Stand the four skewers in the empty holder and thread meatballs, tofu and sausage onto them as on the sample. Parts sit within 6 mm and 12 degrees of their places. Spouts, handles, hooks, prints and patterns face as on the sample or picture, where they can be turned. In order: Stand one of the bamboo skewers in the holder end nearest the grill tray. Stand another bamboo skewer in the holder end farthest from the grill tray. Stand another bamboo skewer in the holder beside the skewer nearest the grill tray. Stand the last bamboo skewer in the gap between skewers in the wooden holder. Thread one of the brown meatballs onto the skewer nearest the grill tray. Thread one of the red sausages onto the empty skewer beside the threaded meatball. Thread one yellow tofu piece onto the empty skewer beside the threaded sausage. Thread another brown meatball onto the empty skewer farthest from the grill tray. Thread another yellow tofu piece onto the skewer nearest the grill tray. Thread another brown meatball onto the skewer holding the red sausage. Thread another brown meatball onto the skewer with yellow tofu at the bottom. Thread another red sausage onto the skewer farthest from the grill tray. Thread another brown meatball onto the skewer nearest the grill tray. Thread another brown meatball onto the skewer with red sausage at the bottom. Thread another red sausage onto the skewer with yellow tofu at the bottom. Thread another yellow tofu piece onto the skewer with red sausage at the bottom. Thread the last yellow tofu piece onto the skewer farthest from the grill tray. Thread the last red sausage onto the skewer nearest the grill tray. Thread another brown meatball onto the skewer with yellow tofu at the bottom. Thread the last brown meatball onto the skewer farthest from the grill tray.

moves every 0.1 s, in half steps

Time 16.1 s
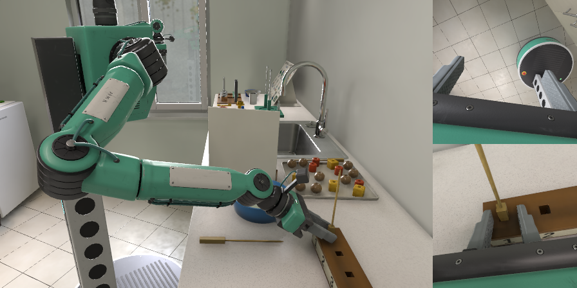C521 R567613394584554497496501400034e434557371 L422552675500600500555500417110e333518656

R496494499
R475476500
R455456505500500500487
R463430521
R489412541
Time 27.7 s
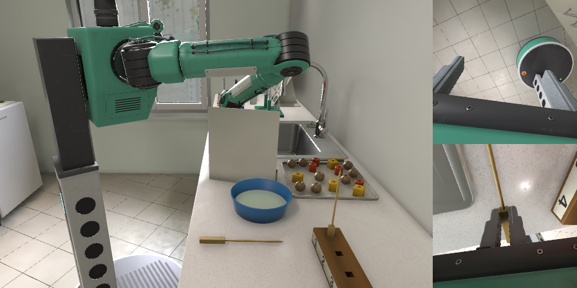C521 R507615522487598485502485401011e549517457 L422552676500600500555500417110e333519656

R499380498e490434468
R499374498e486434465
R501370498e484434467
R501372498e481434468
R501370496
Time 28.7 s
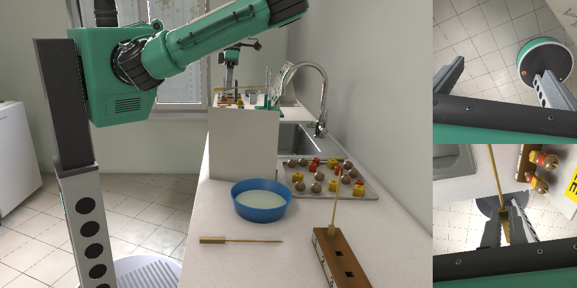C521 R511550518494599486502486401011e537486437 L422553676500600500555500417110e333519656

R568440414504498470500e462500399
R580470399504498462500
R585488396504498460500
R585498396504496460500
R585498396502496459500
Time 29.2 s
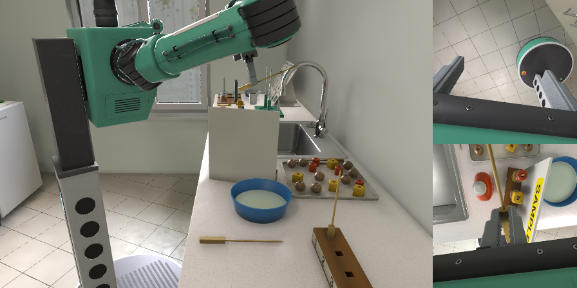C521 R530544495524597491501490401011e526495407 L422552675500600500555500417110e333519656

R586496394503498457500
R584496394503500457500
R584496394503500457500
R583494396503500457500
R583492396503498457500e407620436
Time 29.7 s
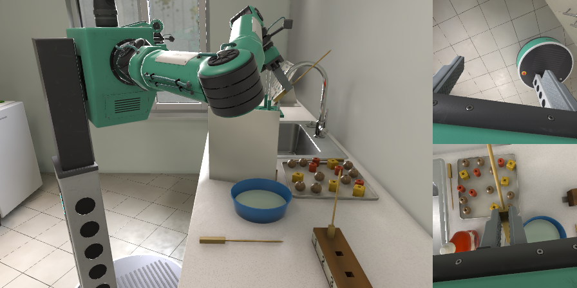C521 R555542465560580495500494400011e507523382 L422552675500600500555500417110e333519656

R584492394503498457500e402622449
R584492394503500457500e402612464
R582492393503500457500e399596474
R580490393503500457500e403584483
R580490393501502457500e415576492
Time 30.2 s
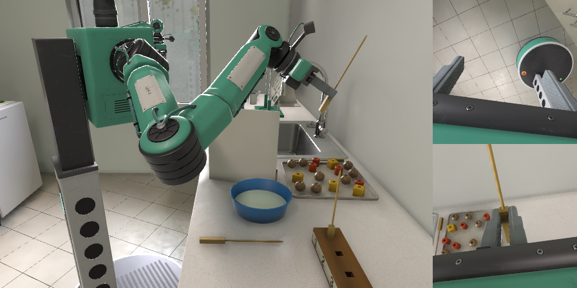C521 R577540438585552498499498400011e481551373 L422552675500600500555500417110e333519656

R578488392501502457500e429568502
R576492392503500457500e436560506
R564502389502500461500e440554509
R549514385501502463500e441554513
R522534386501502471500e434550514
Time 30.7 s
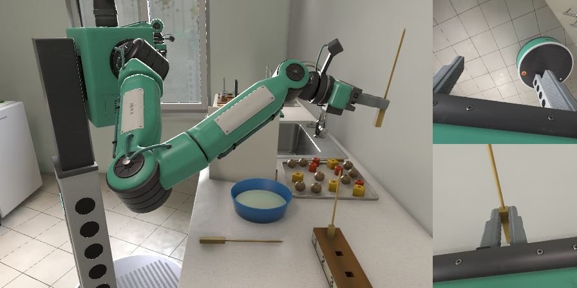C521 R594541409598520498498501400011e464567375 L422552675500600500555500417110e333519656

R498554388501502480500
R473566398499500487500
R458574406
R451578413
R448580414
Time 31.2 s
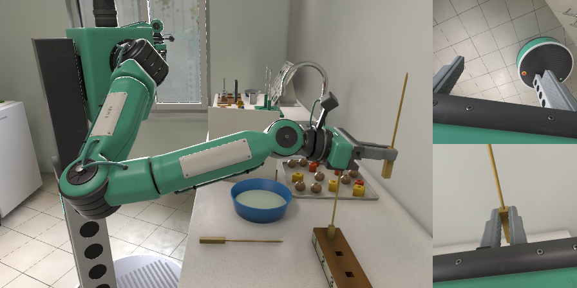C521 R585560383599513498498501400011e441571376 L422552675500600500555500417110e333519656

R450578414
R450580414
R450580414
R450580414
R450580414
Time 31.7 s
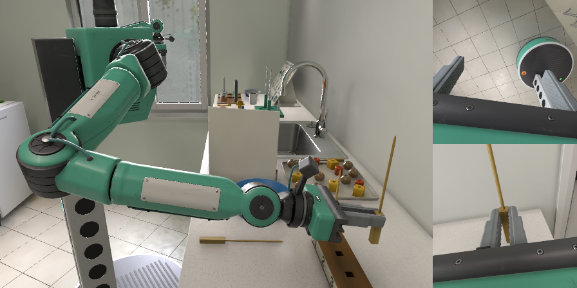C521 R572582360599513498498501400011e427557372 L422552675500600500555500417110e333519656

R454580422
R467580446
R481572470
R494544490
hold
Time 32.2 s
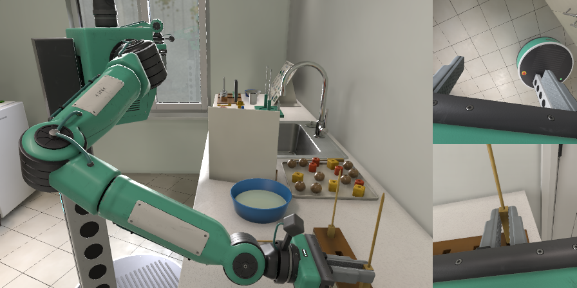C521 R566599350599513498498501400011e429553370 L422552675500600500555500417110e333519656

hold
hold
hold
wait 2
R498498501
hold
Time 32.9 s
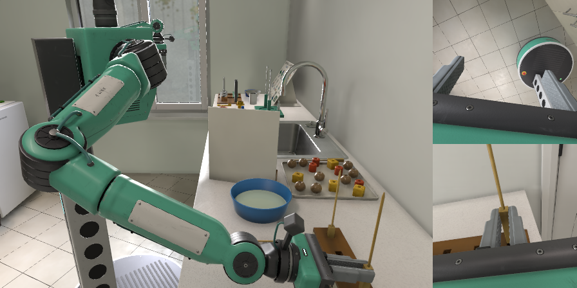C521 R566599350599513498497501400011e429553370 L422552675500600500555500417110e333519656

hold
hold
R502508501500502500500
R502516501
R500518500
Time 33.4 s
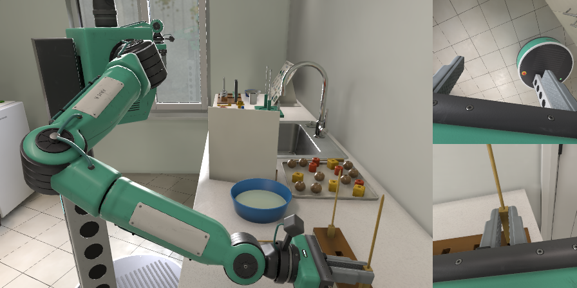C521 R566601351599513497497501400011e429555371 L422552675500600500555500417110e333519656

R500518500
R501520498
R499522498
R498528499
R498532499
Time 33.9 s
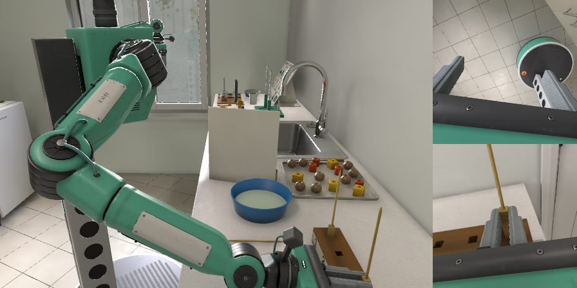C521 R567607351599513497497501400011e431558371 L422552675500600500555500417110e333519656

R498528499
R498520499
hold
R498502499
hold
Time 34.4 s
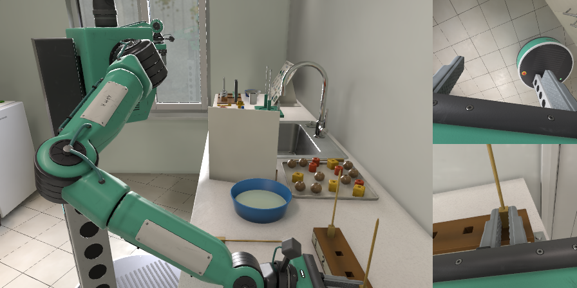C521 R567611351599513497497501400011e432560372 L422552675500600500555500417110e333519656

hold
R498502499502500501523
Re498502501
hold
hold
R484484500
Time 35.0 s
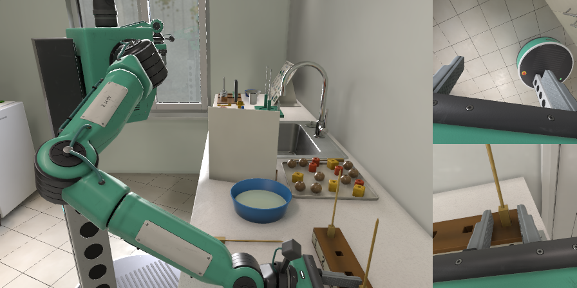C521 R566611351599513497497502400034e432560372 L422552675500600500555500417110e333519656

R459464499
R445458512498500514492e447434490
R450466534501500537500e455408484
R465482553502500554500
R480500561502500565500
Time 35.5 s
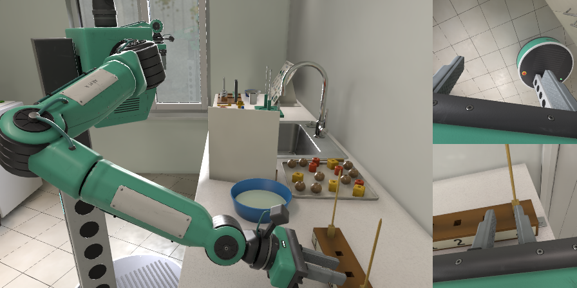C521 R556604356595531497496501400026e421543369 L422552675500600500555500417110e333519656

R485510564502500571500
R481512563502500573500e585358475 Le498500499
R469510562502500571500e599354485
R457508563502500571500e594386498
R446506564503500573500e584424503
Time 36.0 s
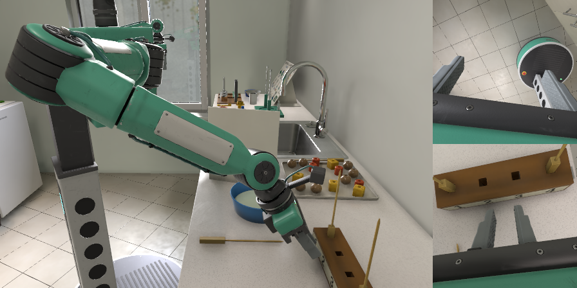C521 R548607374551586498495500400026e441511365 L422552675500600500555500417110e333519656

R435502566503500573500e577450506
R430496562502500571500e573468507
R426494561502500571500e575486507
R418492561502500573500e576492510
R406488560502500573500e568498510
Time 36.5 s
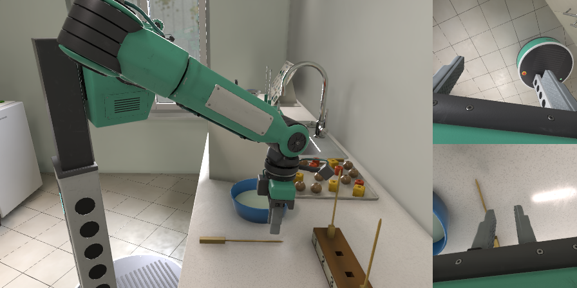C521 R529606392487599500496499400026e460503367 L422552675500600500555500417110e333519656

R389486553502500565500e544498507
R378488540503502550500e513488505
R390508527501502535500e507490504
R432540513501500519500e524508504
R472548503502500509500e527516501
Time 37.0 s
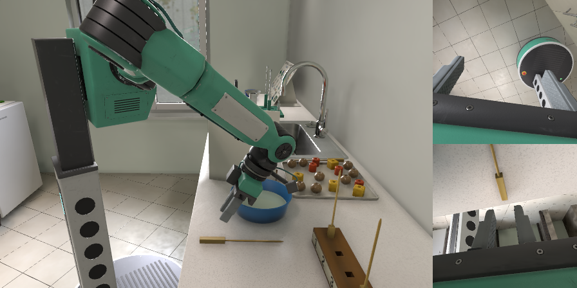C521 R503608402448586501496499400026e467501368 L422552675500600500555500417110e333519656

R494530498
hold
hold
hold
hold
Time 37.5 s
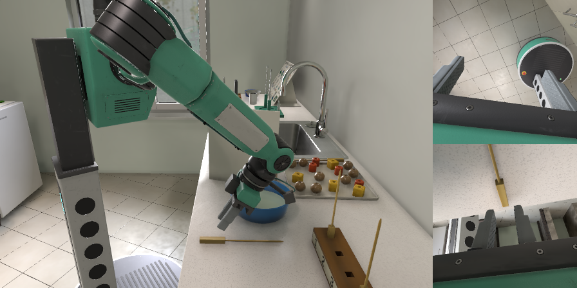C521 R502612402447585501496499400026e470503368 L422552675500600500555500417110e333519656

R499518502
R499540502501500498500
R499548502
R498544499
R498536499
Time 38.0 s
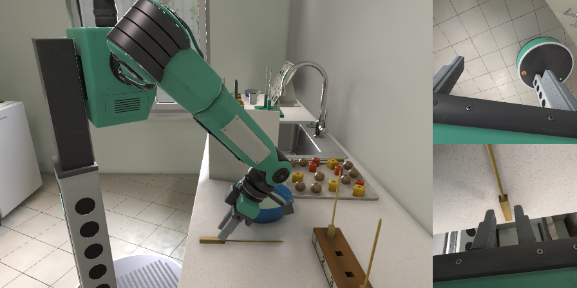C521 R502621403447585502496499400026e475506369 L422552675500600500555500417110e333519656

R498528499
hold
R498504499
hold
R498498499500500500482
hold
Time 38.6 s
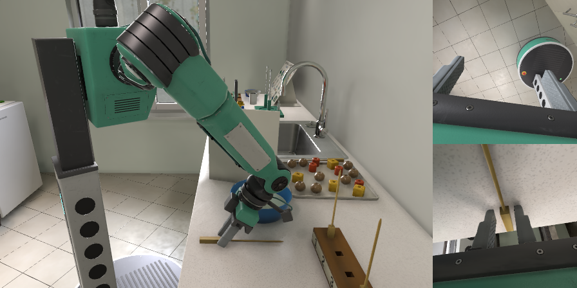C521 R502625403448585502496499400026e478507369 L422552675500600500555500417110e333519656

hold
R499500498500500500495
hold
hold
R498464499e471490492
R502430494501500496500
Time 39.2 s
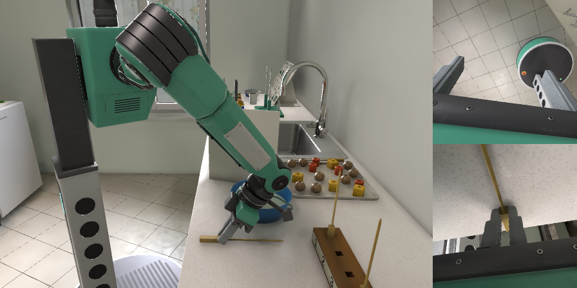C521 R502622403447585502496499400011e476507369 L422552675500600500555500417110e333519656

R516418471501500482500
R533424445499500465500
R556446428498500446500e386470493
R575470420499500434500
R589482430498500429500
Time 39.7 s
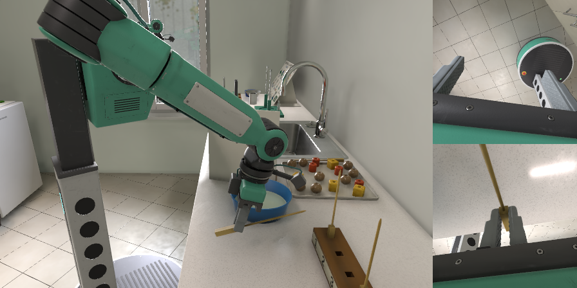C521 R514606389482598501496500400011e450498367 L422552675500600500555500417110e333519656

R597480445498500427500e420520498
R602476457498500427500e431538496
R603474463497500427500e437546496
R606472474497500425500e456562495
R609470487499500425500e465586493
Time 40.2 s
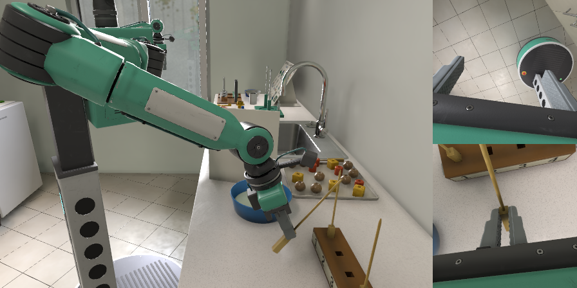C521 R538601378541591498495500400011e433508366 L422552675500600500555500417110e333519656

R612468505498500427500e481608493
R613470519497500431500e492636498 Le500502500
R587494523499498448500e496652507
R554528516500498467500e498640516
R527532509500500484500e500590515
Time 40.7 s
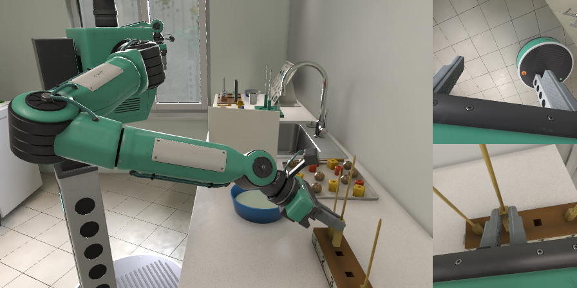C521 R564596379583556497496501400011e430541367 L422552675500600500555500417110e333519656

Re502536507
hold
hold
R499508502
R500516500501500502500
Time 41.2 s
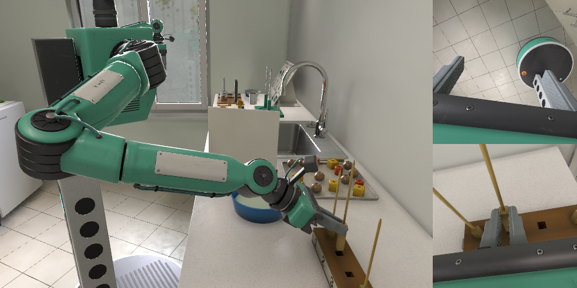C521 R566600381585552497496501400011e430546368 L422552675500600500555500417110e333519656

R501518498
R500518500
R498520499
R496522499
R498528499
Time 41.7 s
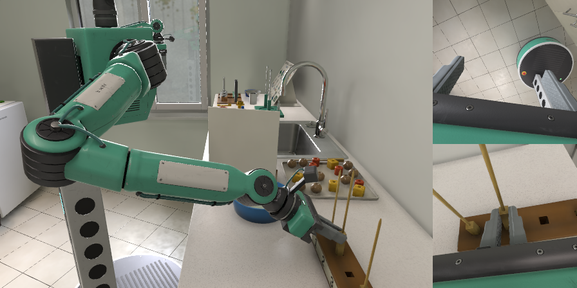C521 R566605380585553497496501400011e431550369 L422552675500600500555500417110e333519656

R498532499
R499528498
R498520499
R498510499
hold
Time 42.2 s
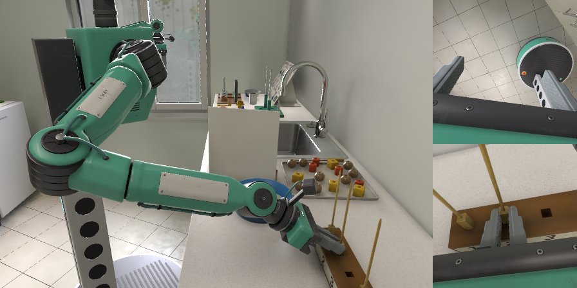C521 R567611380585552497496501400011e431555370 L422552675500600500555500417110e333519656

hold
hold
R498502499499500502523
hold
hold
hold
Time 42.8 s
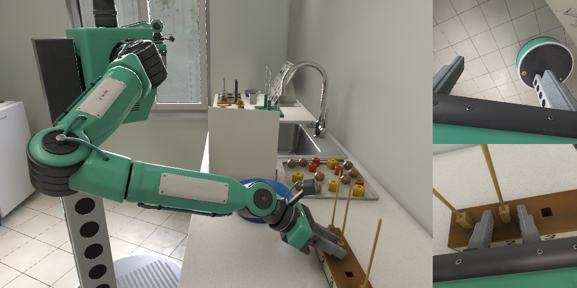C521 R566612380585553497496501400034e431555370 L422552675500600500555500417110e333519656

R484486498
R459466499
R449460522497502510492
R458470559491506527500e503462490
R478488591486510544500
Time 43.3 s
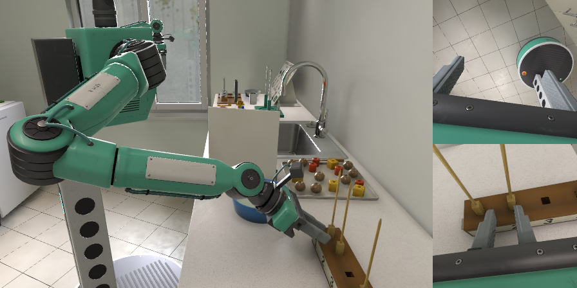C521 R558605386580560494494498400026e427548369 L422552675500600500555500417110e333519656

R498506609483514556500
R513516617483510558500
R520514621483498558500
R525510618486482554500e694456518
R533504612490462547500
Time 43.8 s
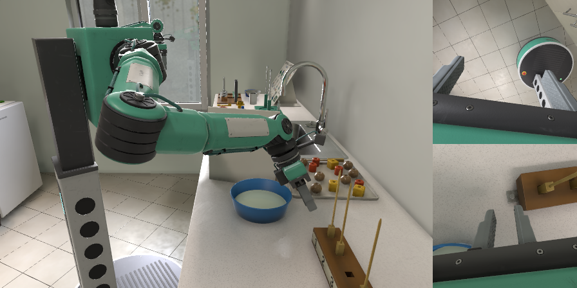C521 R561608416541589481500479402026e470537367 L423552675500600500555500417110e333519656

R535498602492448539500
R537496588493440533500
R540494577492436529500
R541494573489434526500
R539496570488436524500
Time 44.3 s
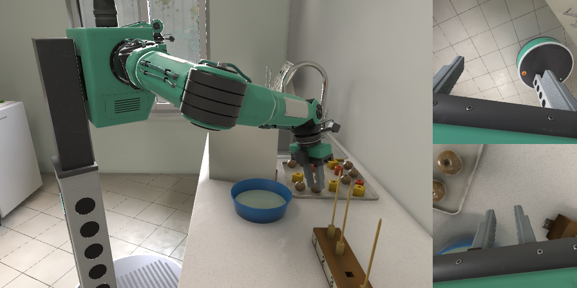C521 R571607440520597489557479420026e501528379 L422552675500600500555500417110e333519656

R539496570484436521500
R540494568481436518500
R540492566479434517500
R542492567478436513500
R541494571479434511500
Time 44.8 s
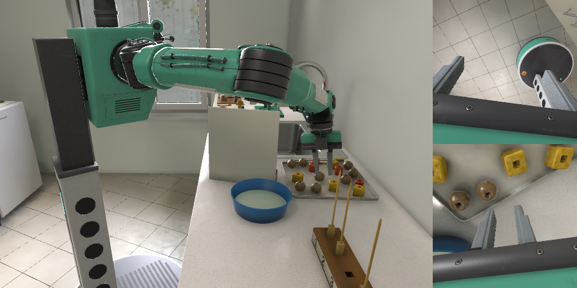C521 R583606459511597480594483470026e524522398 L422552675500600500555500417110e333519656

R539494572480434507500e563482585
R539494572480434505500e555482583
R538494576483432502500e547482581
R535496580485432502500e540486577
R534494581485432500500
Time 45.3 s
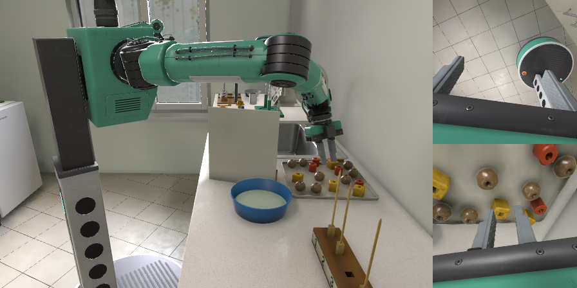C521 R594606479521594473594489534026e538517419 L422553675500600500555500417110e333519656

R534494583486430498500
R534496583486432498500
R533496585486432496500
R533496587489432495500
R533496587489432493500
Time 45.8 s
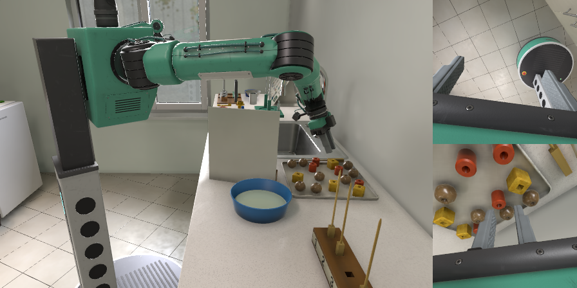C521 R603605503538590481554495584026e545516436 L422552675500600500555500417110e333519656

R533496585490432491500e512494555
R531500587492430490500
R525516571494444492500
R514546541497466495500
R506550516499484496500
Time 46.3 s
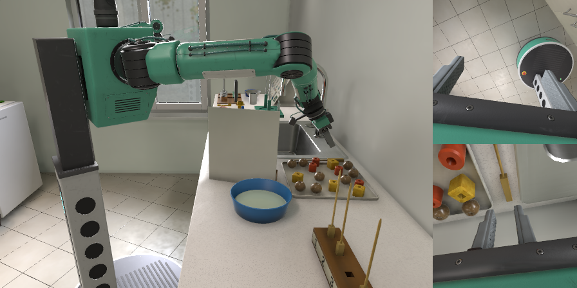C521 R611609522550587498504500600026e548518448 L422553676500600500555500417110e333519656

R499528502
hold
hold
hold
hold
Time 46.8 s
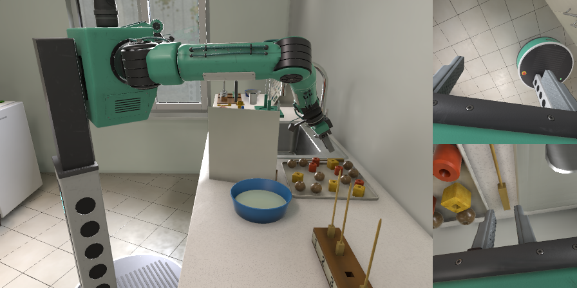C521 R611613523551586499502500600026e548520449 L422552675500600500555500417110e333520656

hold
hold
R499498496
hold
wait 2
R502514499
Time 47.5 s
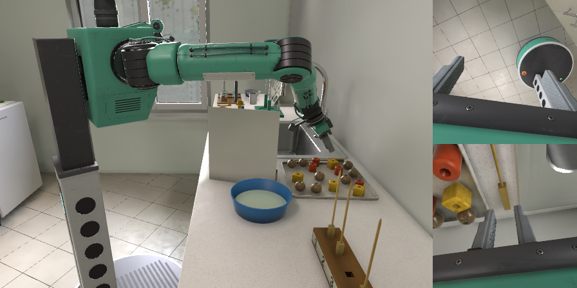C521 R611613523551586499502500600026e548520449 L422552675500600500555500417110e333519656

R502530501
R500540500
R501540498
R499534498
R497526497
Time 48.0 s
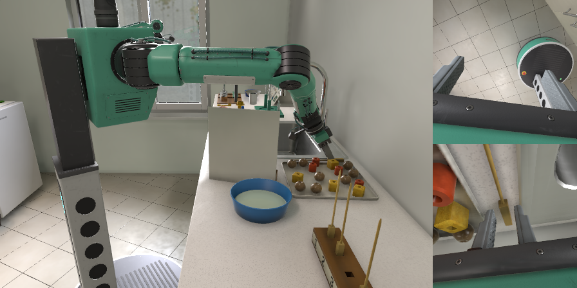C521 R612623523551586499502500600026e548525452 L422553676500600500555500417110e333519656

R499512498
hold
hold
R501502498500500500482
hold
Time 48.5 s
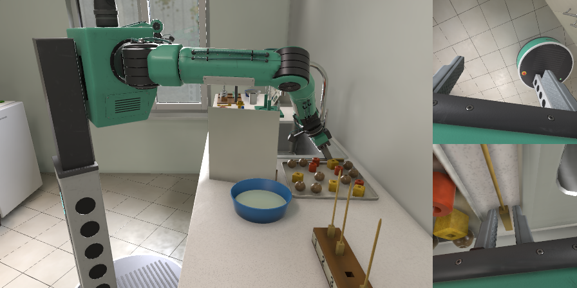C521 R612624523551586499502500600012e548526453 L422552675500600500555500417110e333519656

R499500498
hold
R499500498500500500495
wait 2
R499466498
R498430493501502502500
R494410476503514513500
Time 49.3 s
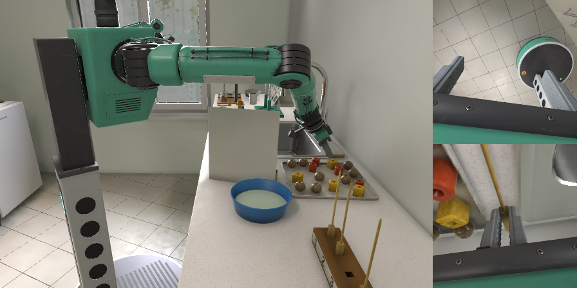C521 R612617523551586499503500600011e548523450 L422553676500600500555500417110e333519656

R486414453504530526500e494454469
R480436435507542535500
R477458424512548542500
R475470421515552545500
R475468421521554545500
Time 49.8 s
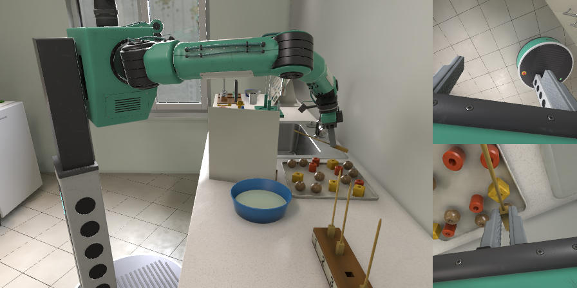C521 R607602507519598494540498592011e545516437 L422553676500600500555500417110e333519656

R475468423526554542500
R474466425529552539500
R476464427532552535500
R479464430535552532500
R483464431540552529500
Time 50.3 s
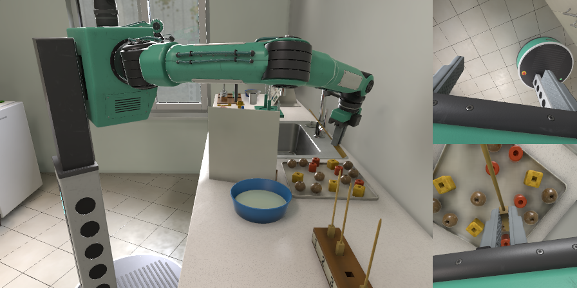C521 R600593488487597521579497561011e537519417 L422552675500600500555500417110e333519656

R485462432543552524500
R485460432545552518500
R486458428544552514500
R485456417542554507500
R485454409539556500500
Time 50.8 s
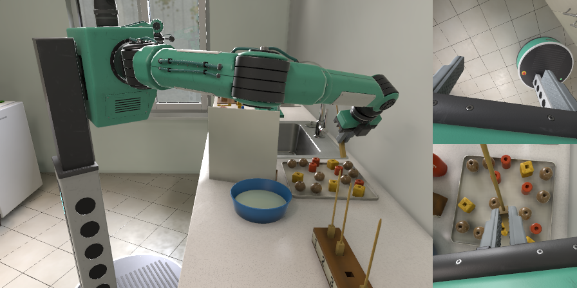C521 R597583468495578562599495514011e518524391 L422552675500600500555500417110e333519656

R480456395529556493500
R476458386518556488500e371518416
R471460383505554487500e368520428
R470462378497552487500e373516442
R468462378491550487500e379504456
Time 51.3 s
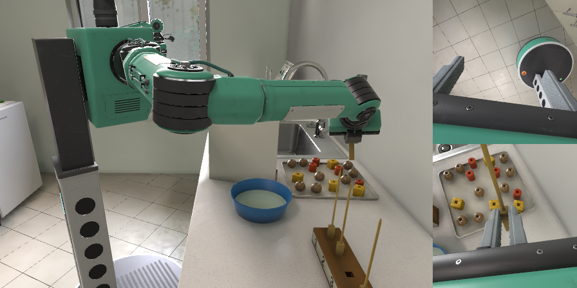C521 R591572438536567565592486463011e483528370 L422552675500600500555500417110e333520656

R466464377488550489500e387494466
R467464375488552491500e396486477
R465466373487552493500
R465464373487550495500
R461468372485550496500e420460496
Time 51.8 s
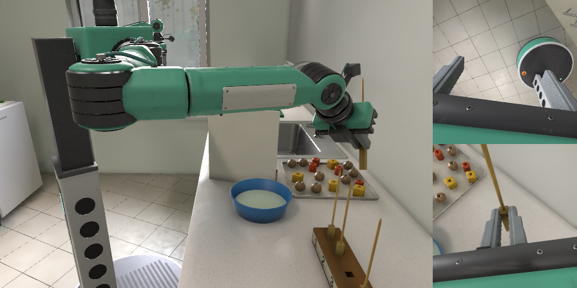C521 R582563404565569532564473428011e455523364 L422552675500600500555500417110e333519656

R461472372486552496500e424466499
R459482373491554496500e429470502
R457512381503554495500e435486504
R457548396515550491500e443514504
R465582427528540487500e454548502
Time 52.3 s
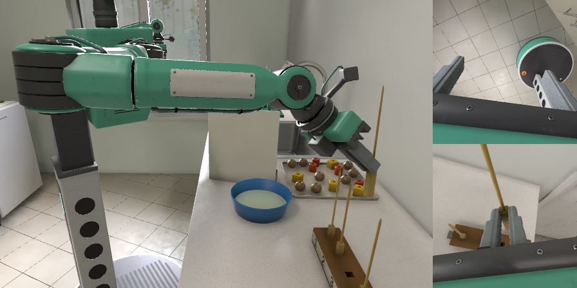C521 R571564373575566497522470407011e437519365 L422552675500600500555500417110e333519657

R474608458536530482500e459574506
R479620476539526477500e464596509
R482618483537522477500e467610516
R486602490525514484500e479596517
R493580496512508493500e494570515
